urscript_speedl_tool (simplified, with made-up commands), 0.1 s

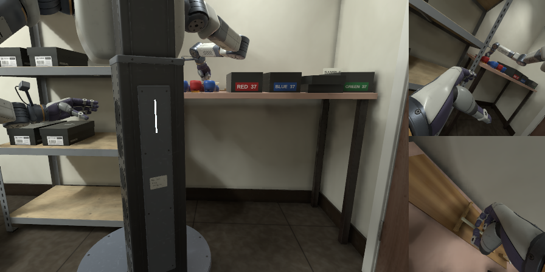R 2 -5 1511, 24 97 -3, 9 0 100, 0, tips 17 35 106, 19 53 108, 6 44 66, -10 41 59, -21 41 54. L -425 90 868, 95 23 19, 10 34 -94, 96, tips 15 12 123, 21 -106 124, 4 -106 125, -13 -107 122, -28 -104 102. Base. Camera 854, 0 21 98, 100 0 0

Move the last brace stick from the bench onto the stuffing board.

right: speedl(in_tool([0.020, 0.035, -0.013, 0.00, 0.00, 0.00]), a=5)
right: rq_move(255)
right: set_thumb([0.000, 0.000, 0.000])
right: set_index([0.000, 0.000, 0.000])
right: set_middle([0.000, 0.000, 0.000])
right: set_ring([-0.002, 0.003, -0.014])
right: set_little([0.000, 0.000, 0.000])
left: speedl(in_tool([0.000, 0.000, 0.000, 0.00, 0.00, 0.00]), a=5)
left: rq_move(0)
left: set_thumb([0.000, 0.000, 0.000])
left: set_index([0.000, 0.000, 0.000])
left: set_middle([0.000, 0.000, 0.000])
left: set_ring([0.000, 0.000, 0.000])
left: set_little([0.000, 0.000, 0.000])
set_base([0.000, 0.000, 0.00])
